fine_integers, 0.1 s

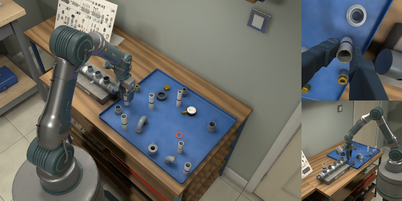R 508 101 68, 0 0 -100, -7 100 0, 24. Base. Camera -138 -607 1209, 48 40 -78, 65 -76 1
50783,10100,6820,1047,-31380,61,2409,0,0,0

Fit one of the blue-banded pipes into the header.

50771,10716,11702,1040,-31381,58,26,2,1,2
